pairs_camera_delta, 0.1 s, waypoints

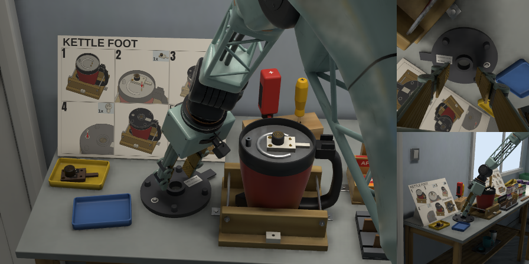R -50 95 1460, -24 54 80, -80 36 -48, 62. Camera 1007, -1 -80 -59

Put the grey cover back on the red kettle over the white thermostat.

position x=+0 y=+9 z=+7 rotation rx=-0.3 ry=+0.2 rz=-0.2
